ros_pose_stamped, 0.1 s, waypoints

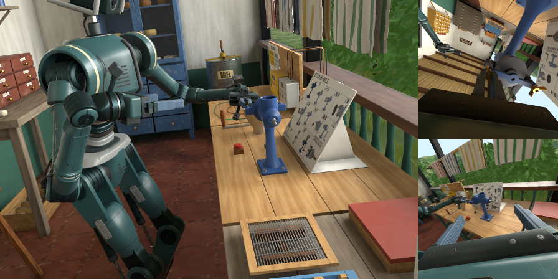R 379 -324 357, 60 79 -14, 80 -60 1, 110. L 487 171 207, 29 -96 1, 94 29 -16, 13. Base. Camera 739 -1169 560, -28 90 -33, 96 25 -11
right_pose: {position: {x: 0.3789, y: -0.3240, z: 0.3566}, orientation: {x: -0.675, y: -0.339, z: -0.588, w: 0.290}}
right_gripper: {position: 0.1100}
left_pose: {position: {x: 0.4875, y: 0.1711, z: 0.2072}, orientation: {x: 0.372, y: 0.599, z: -0.468, w: 0.533}}
left_gripper: {position: 0.0129}
base: {forward: 0.0000, left: 0.0000, turn_left: 0.000}

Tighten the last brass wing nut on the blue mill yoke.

right_pose: {position: {x: 0.3795, y: -0.3243, z: 0.3557}, orientation: {x: -0.677, y: -0.340, z: -0.586, w: 0.289}}
left_pose: {position: {x: 0.4880, y: 0.1711, z: 0.2025}, orientation: {x: 0.510, y: 0.493, z: -0.321, w: 0.627}}
left_gripper: {position: 0.0060}
base: {forward: 0.0003, left: 0.0001, turn_left: 0.000}
